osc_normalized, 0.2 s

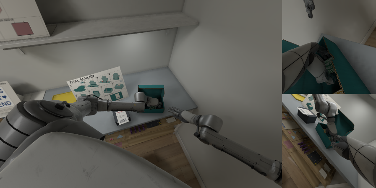R 511 -65 118, 4 8 -100, 41 91 9, 39, tips 30 105 101, 29 155 104, 4 166 110, -19 153 110. L 604 166 20, 30 8 -95, -46 88 -7, 75, tips 11 -6 133, 25 -98 136, 7 -97 135, -11 -43 71. Base. Head 28 52. Camera 122 36 818, 54 29 -79, 47 -88 0

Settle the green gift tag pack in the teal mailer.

[0.000, 0.000, 0.000, 0.000, 0.000, 0.000, 0.25, 0.000, 0.000, 0.000, 0.000, 0.000, 0.000, 0.000, 0.000, 0.000, 0.000, 0.000, 0.000, -0.003, 0.003, -0.005, 0.000, 0.000, 0.000, -0.07, 0.003, -0.020, 0.006, 0.000, 0.010, 0.000, 0.000, 0.018, 0.000, 0.000, 0.000, 0.000, 0.000, 0.000, 0.000, 0.000, 0.000]
